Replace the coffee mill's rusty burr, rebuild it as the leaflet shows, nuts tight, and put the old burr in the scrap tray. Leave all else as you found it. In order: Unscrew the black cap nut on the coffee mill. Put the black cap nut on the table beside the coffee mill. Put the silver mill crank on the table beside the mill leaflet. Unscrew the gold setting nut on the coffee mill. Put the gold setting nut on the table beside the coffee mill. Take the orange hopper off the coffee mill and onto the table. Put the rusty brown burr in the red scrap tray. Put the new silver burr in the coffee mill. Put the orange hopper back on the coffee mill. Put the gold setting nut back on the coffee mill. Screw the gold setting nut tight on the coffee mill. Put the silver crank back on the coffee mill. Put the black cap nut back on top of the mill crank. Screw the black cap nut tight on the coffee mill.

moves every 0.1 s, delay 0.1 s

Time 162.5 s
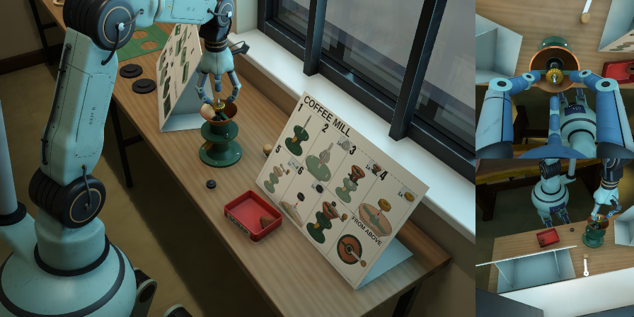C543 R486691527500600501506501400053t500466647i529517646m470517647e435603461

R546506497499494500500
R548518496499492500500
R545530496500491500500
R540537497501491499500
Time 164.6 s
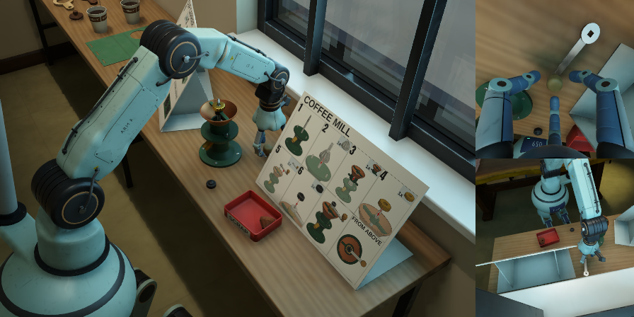C543 R520738524500600500539500408053t500466647i530517646m470517647e464630477

hold
hold
Rt500505500i496497500m504498500
hold
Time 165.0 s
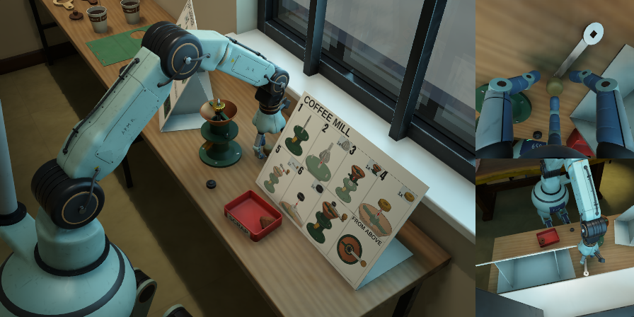C543 R521739524500600500539500408052t500466647i529517646m470517647e464630477

Rt500505500m504498500
Rt500505500i496498500m504498500
Rt500505500i496498500m504498500
Rt500505500i496498500m504498500
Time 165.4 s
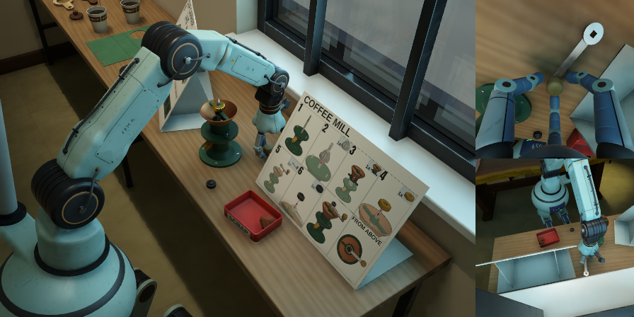C543 R521739524500600500539500408040t500473647i525514646m475514647e464630477

Rt500505500i496498500m504498500
Rt500505500i496498500m504498500
Rt500505500i496498500m504498500
Rt500505500i496498500m504497500
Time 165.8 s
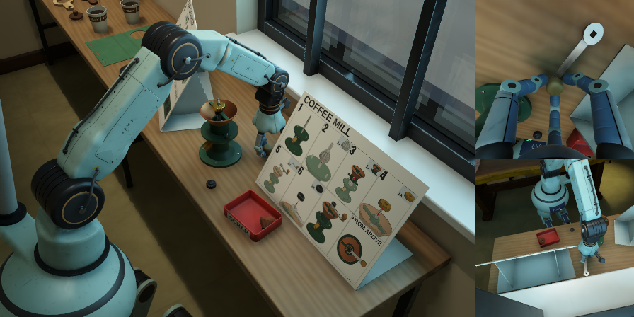C543 R521739524500600500539500408029t500479647i520512646m480512647e464630477

Rt500505500i496498500m504497500
Rt500501500i500499500m501499500
Rt500507497i492495496m508495496
Rt500513493i485491491m516491491
Rt500517491i480488488m520488488
hold
Rt500515492
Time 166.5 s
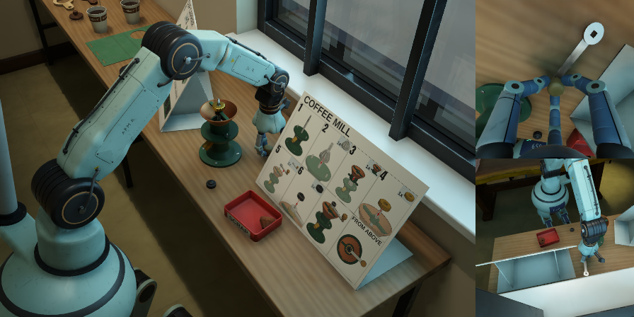C543 R521739524500600500539500408021t500483646i517510646m483510646e464630477

hold
Rm519489489
R500499500
R500493500
R500486500
R500480500
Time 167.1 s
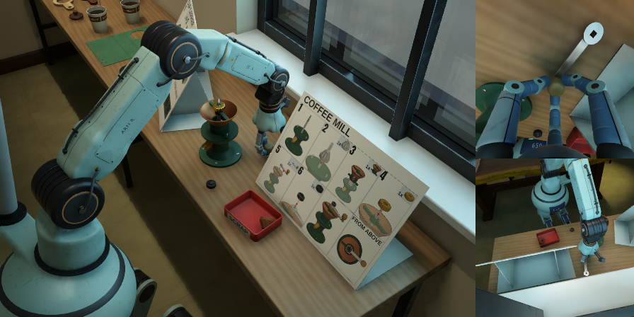C543 R521736524500600500539500408021t500483646i517510646m483510646e464628477

R499475499500499500500
R497467498500490499500
R493461496500479500500
R488455493500467500500
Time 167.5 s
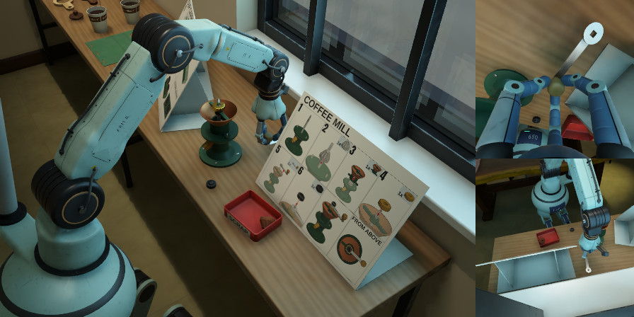C543 R520725523501600501548500412021t500483646i517510646m483510646e461624474

R484451489499457500500
R480453486499453500500
R478454485499452500500
R476456484499452500500
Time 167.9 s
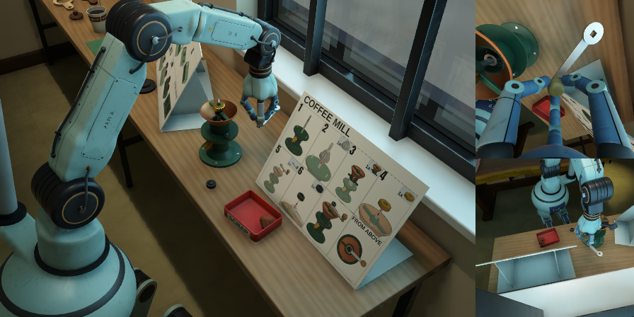C543 R512704518501600501591499460021t500483646i517510646m483510646e451613467

R475457484499452501500
R475461484499452501500
R477467485499454500500
R481476487499461500500
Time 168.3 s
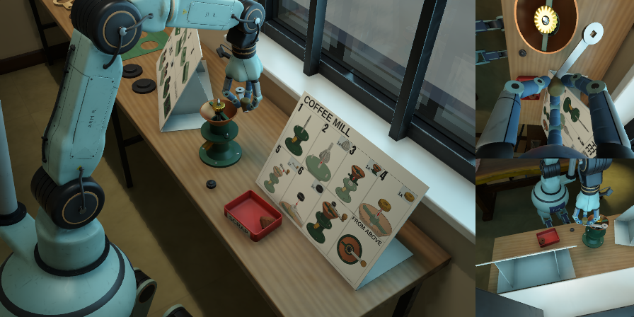C543 R501687511501600501595499530021t500483646i517510646m483510646e439603457

R486488490499473501500
R493495495499485501500
hold
hold
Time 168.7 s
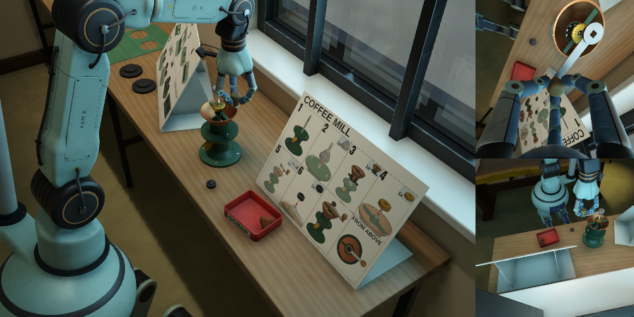C543 R496681508501600500579499561021t500483646i517510646m483510646e433599452

hold
R500506499
R500511498501501501500
R500512498
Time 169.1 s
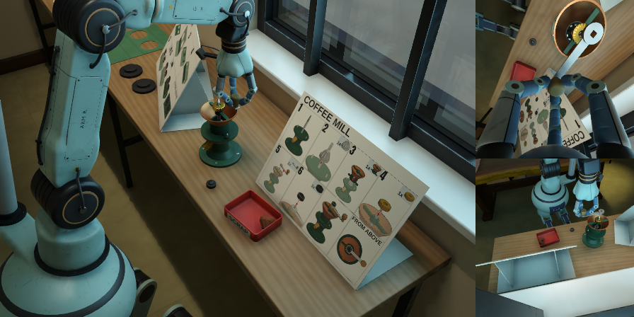C543 R496684507500600501580500560021t500483646i517510646m483510646e433599452

R500511498501501500500
R500511499501501500500
R500509500
R500509500
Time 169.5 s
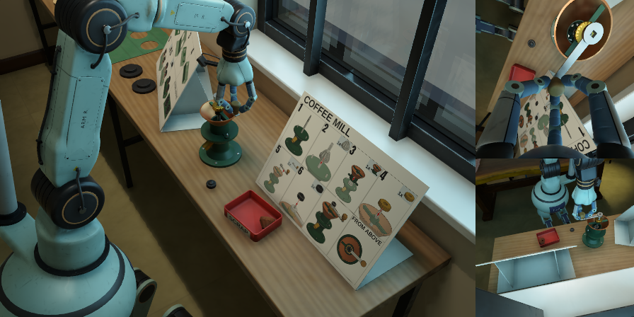C543 R496688507500600502580499559021t500483646i517510646m483510646e433600453

R500508500
R500506499
R501504499
R501502500
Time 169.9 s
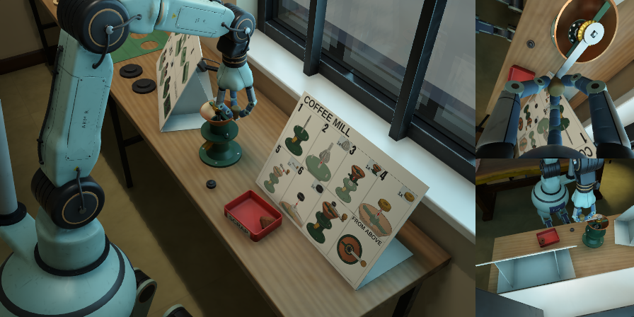C543 R496692507500600502580499559021t500483646i517510646m483510646e434600453

R501502501
R500501502
R498501501
R498501499
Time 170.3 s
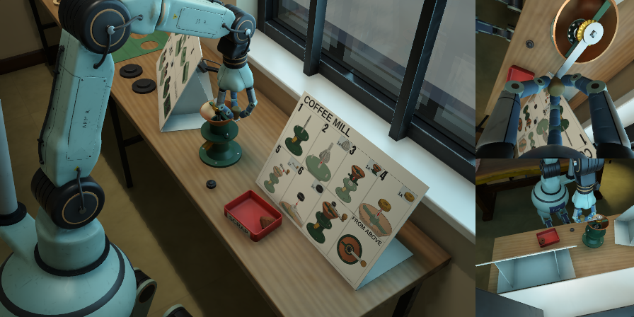C543 R496692507500600502580499559021t500483646i517510646m483510646e435600454

R499502498501500500500
R500504498503500502500
R502506498506500504500t500514493i480488489m520490489
R503508498507500505500
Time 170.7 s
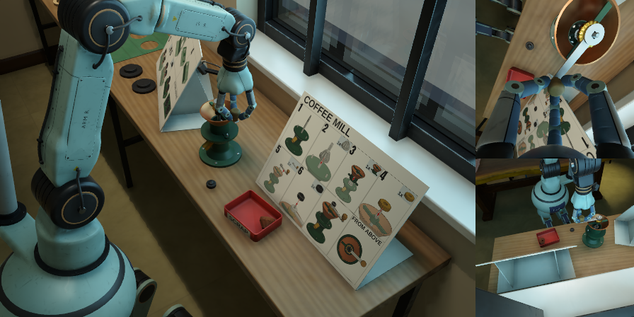C543 R496694507498600505581499559021t500483646i517511646m483510646e435600453

R502507498507500504500
R501504498
R500501499501499501500
hold
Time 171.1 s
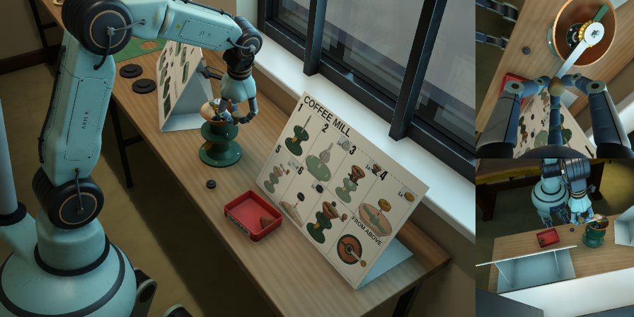C543 R497696507493599513581498559021t500484646i517510646m484510646e436600453

R501500499500500500500
Rt500511495i484491492m515493493
Rt500504499i494497498m505497498
Rt500499500i501500500m499500500
Rt500497500i502501500m497501500
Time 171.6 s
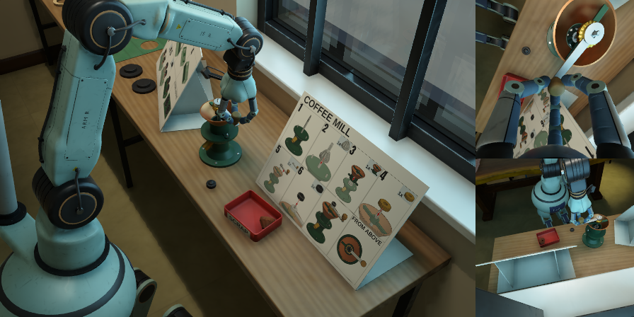C543 R497696507493599513580498559022t500483646i518511646m483510646e436600453

Rt500495499i504502499m496502499
Rt500485499i510506499m489506500
Rt500488500m492505500
Ri505503501m494503501
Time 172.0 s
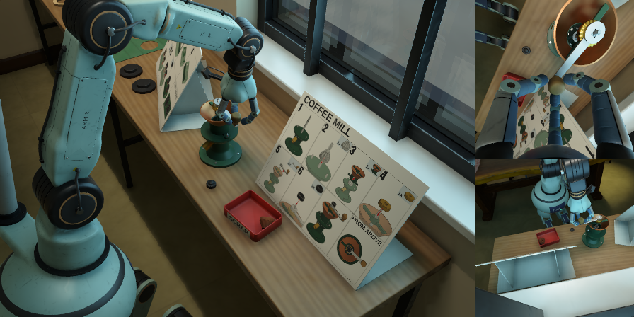C543 R497696506493599513580498559035t500476646i523513646m478513646e436600453

R500499500
R500494500
R500487500
R500480500
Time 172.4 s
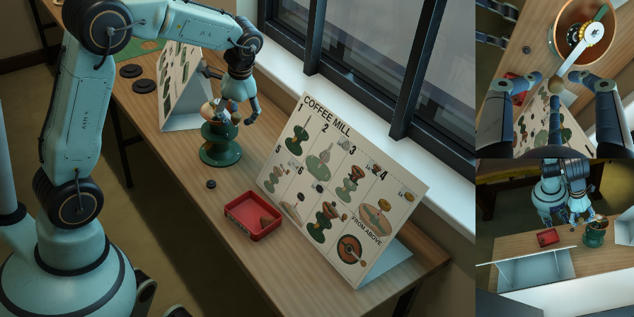C543 R497695506493599513580498559048t500468646i528516647m472516647e436600452

R498477499500499500500t500499501m499501500
R489483491500496499500i501500500
R479496483499491498500t500499500
R475515479498486497500
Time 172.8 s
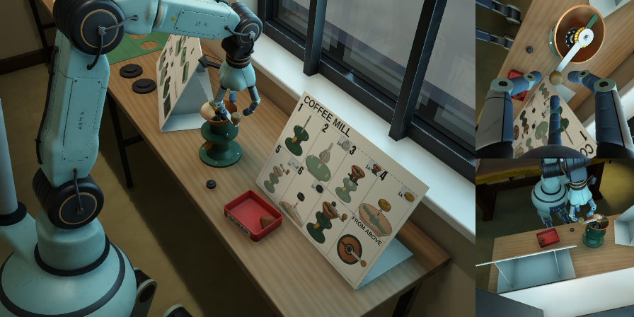C543 R494687504493599512578497563049t500467647i528516647m472516647e429597448

R474534479497482497500
R478544482497480497500
R481549484497479497500
R485551488498479497500
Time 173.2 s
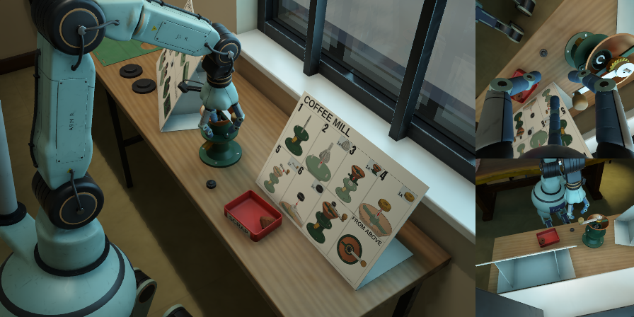C543 R485699496495600508561497579050t500467647i529516647m471517647e426596446

R489551492498480497500
R493549495497480497500
R495546496497480497500
R497535498497484498500
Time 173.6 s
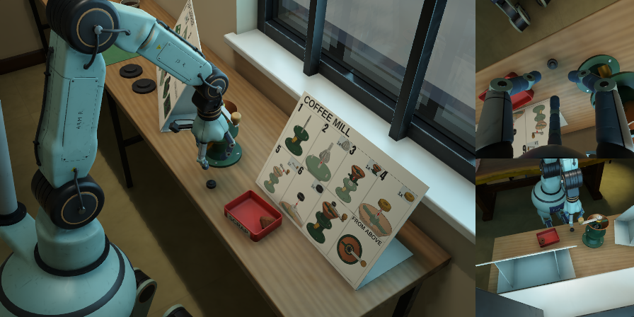C543 R479721492498600503533498594050t500467646i529516647m471517647e432599451

R499523499498489499500
R500512500499494499500
hold
hold
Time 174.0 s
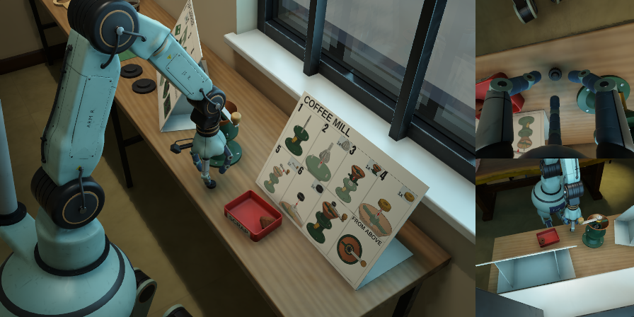C543 R479733491500600500515500599050t500467646i529516647m471517647e438602457

hold
R501506500
R501512501
R501517501
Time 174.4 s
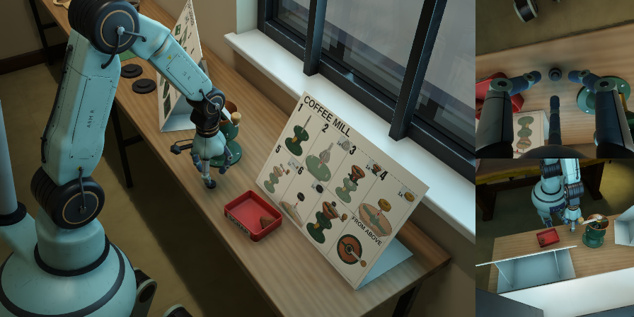C543 R479734491500600500515500599050t500467646i529516647m471517647e438603457

R501519501501500500500
R500516500
R500512499
hold
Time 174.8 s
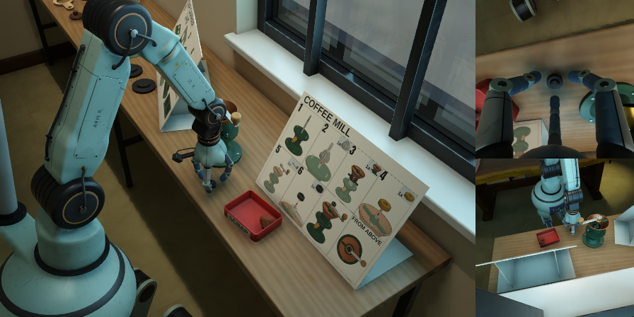C543 R479741491500600500515500599050t500467646i529516647m471517647e443606461

R500502500
hold
Rt500505500i495497500m505497500
hold
Rt500505500i495497500m505497500
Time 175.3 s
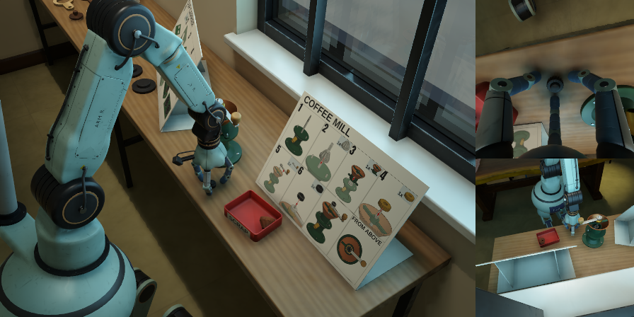C543 R479743491500600500515500599048t500468646i528516647m472516647e444607462

Rt500505500i495497500m505497500
Rt500505500i495497500m505497500
Rt500505500i495497500m505497500
Rt500505500i495497500m505497500
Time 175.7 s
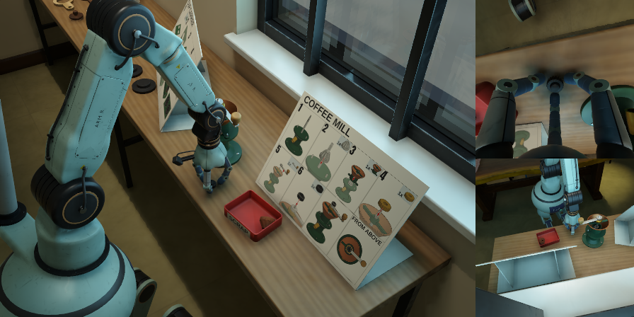C543 R479743491500600500515500599033t500475646i522512647m479512647e444607462

Rt500505500i495497500m505497500
Rt500505500i494497500m505497500
Rt500503498i494497497m505497497
Rt500509495i487493492m513493492
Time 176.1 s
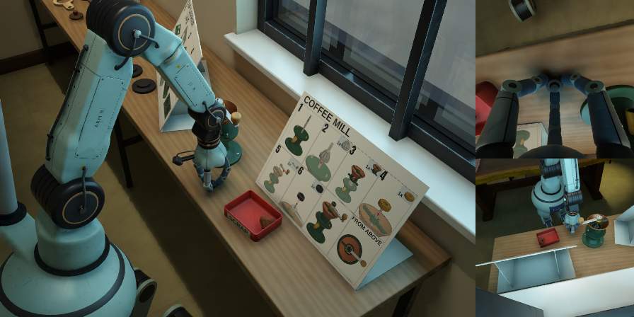C543 R479743491500600500515500599025t500479647i518510648m483510648e444607462

Rt500515492i480488487m520489487
Rt500516492i480488487m520489488
Ri480489489
Rt500515493i480490488m518488489
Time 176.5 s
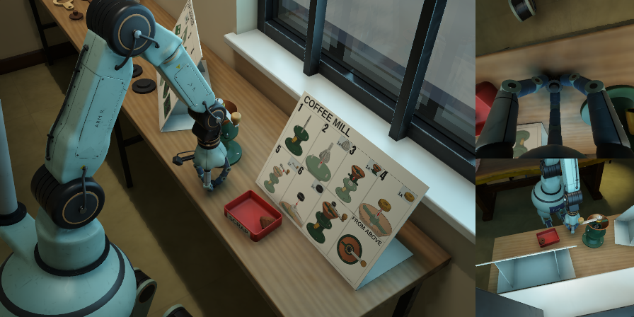C543 R479743491500600500515500599022t500480646i517508646m485510646e444607462

hold
hold
R500493500
R500486500
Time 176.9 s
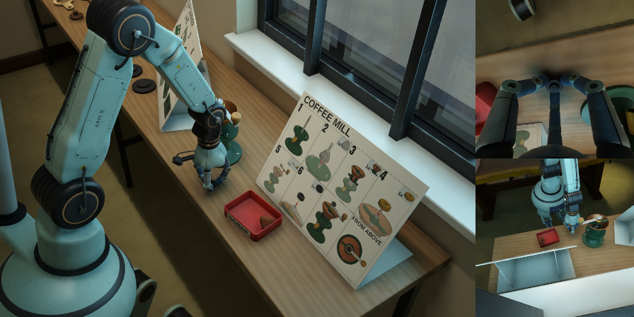C543 R479743491500600500515500599022t500480646i517508646m484509646e444607462

R500480500
R500475500
R500464500
R500453500
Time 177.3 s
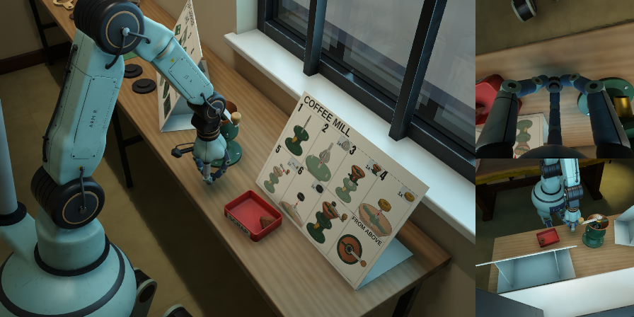C543 R479734491500600501515499599022t500480646i516508646m484509646e439603457

R500445500
R500440500
R500443501
R501448502500499500500
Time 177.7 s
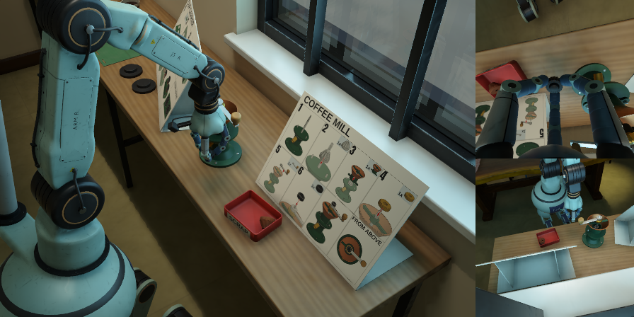C543 R479711491500600501515499599021t500480646i516508646m484509646e426596446

R501461505499491500500
R501474509499480501500
R503482516499468501500
R504485522500459500500i480491489m518488490
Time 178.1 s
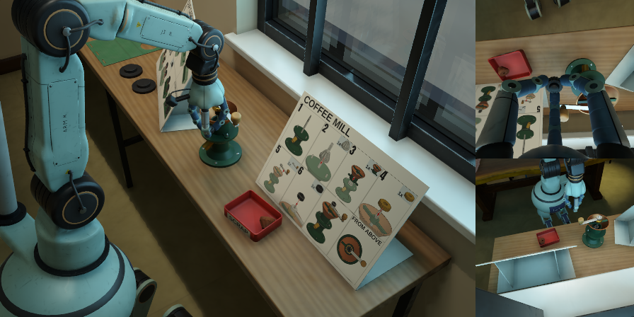C543 R479693493500600500500500600021t500480646i516508646m484509646e420594441

R504486527500455500500
R504488528500455500500
R505492529500455500500
R505494530500454500500
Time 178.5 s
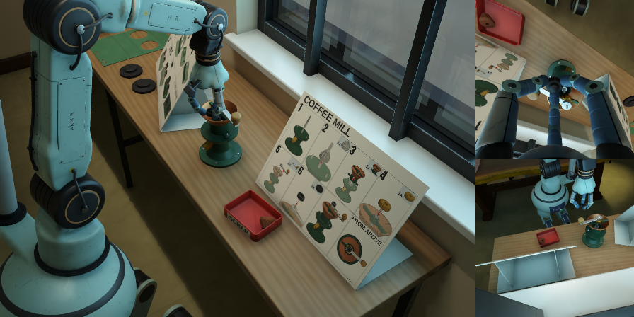C543 R481687504500600500440500580022t500480646i516509646m484509646e424596445

R504496529500455500500
R504497529500455500500
R504500528501455500500
R504504525501455500500
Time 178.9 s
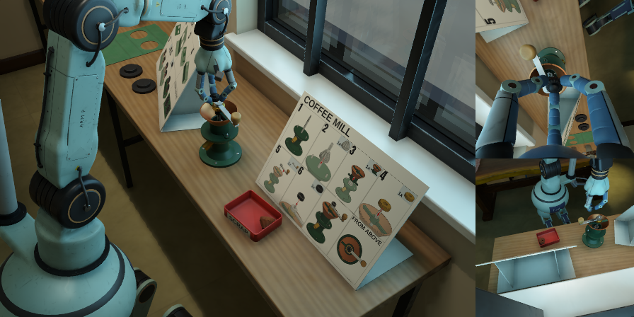C543 R483685517500600499403500523022t500480646i516509646m484509646e430599453

R503507519500455500500
R502508514500456500500
R501509508501464500500
R501508504501475499500
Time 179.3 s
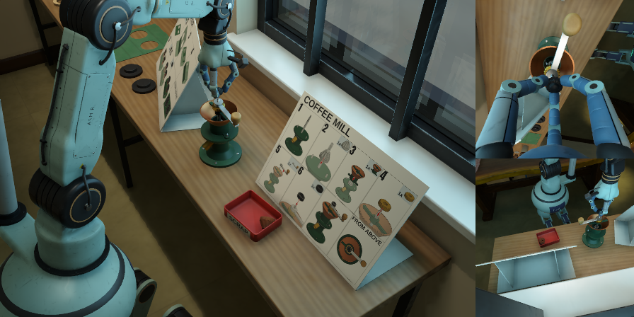C543 R484688526500600499410499457022t500480646i516509646m484509646e434602460

R500504501500487499500
R500501500500496500500
hold
hold
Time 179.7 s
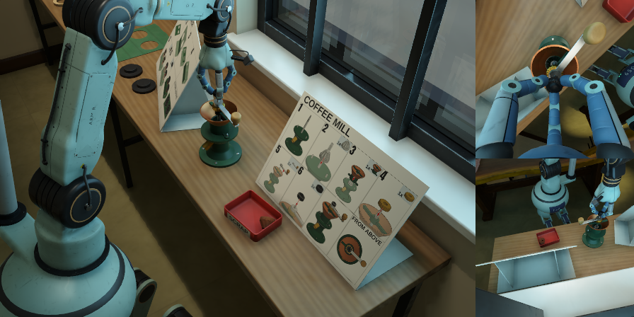C543 R485690527500600499423500436022t500480646i516509646m484509646e435603461

R500502499501500500500
R500504499
R500507499
R500509499i481489489m519489488
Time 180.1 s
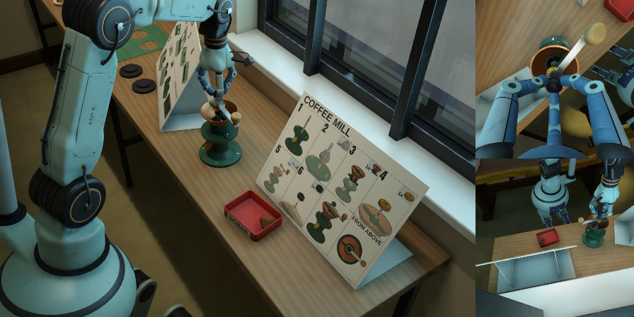C543 R485691527500600500423500436022t500480646i516509646m484509646e435603460

R500508500
R500507500
hold
hold
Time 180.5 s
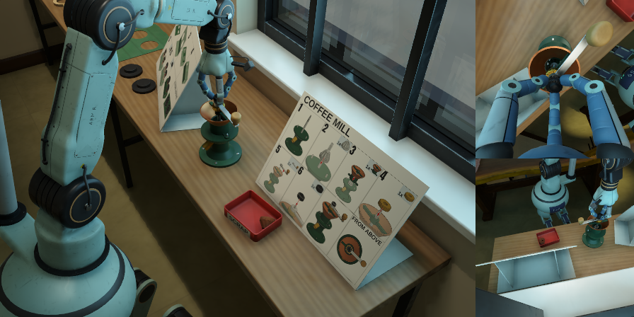C543 R485694527500600501423500436021t500480646i516508646m484509646e435603461

hold
R500501500500523500500
R500501500500546501500
R501501500500554501500
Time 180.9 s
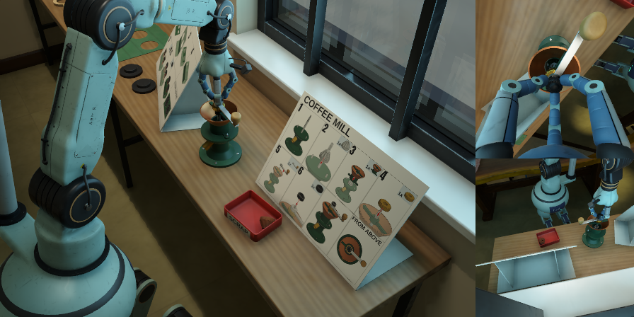C543 R484694527500600501410500456021t500480646i516508646m484509646e435603461

R501501499500555500500
R500501499500556500500
R500501499500556500500
R501501499500555501500
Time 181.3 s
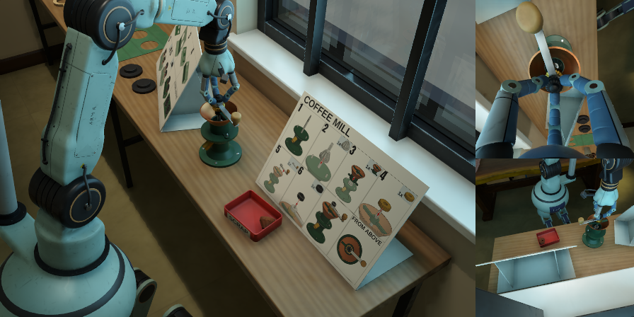C543 R485694527500600501407500536021t500481646i516508646m484510646e435603461

R500501499500555501500
R500501499500556500500i480491489m518487489
R500501499500555500500
R500501499500554501500
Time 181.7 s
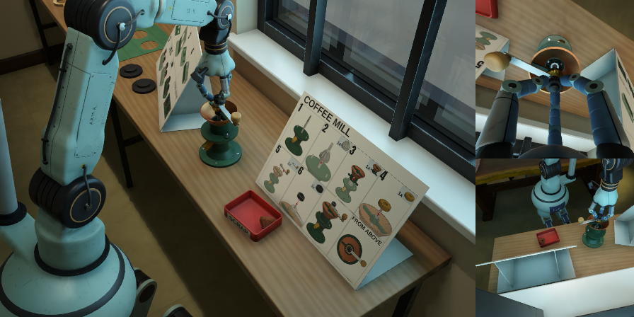C543 R485694527500600501464500593021t500481645i516509646m484510646e435603461

R500501499500555501500
R500501499500556500500
R500501499500556500500
R500501499500555501500
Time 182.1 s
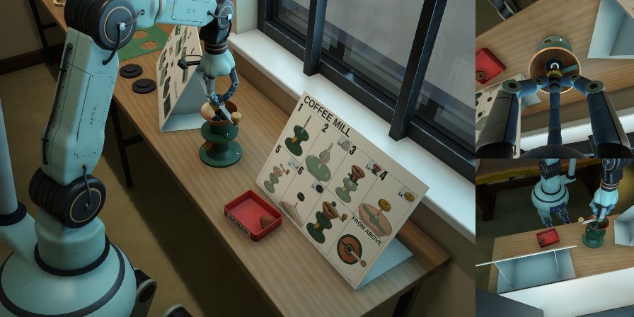C543 R485694527500600500544499590021t500481645i516509646m484509646e435603461

R500501499500556501500
R499501499500556500500
R499501499500555500500
R499501499500556500500
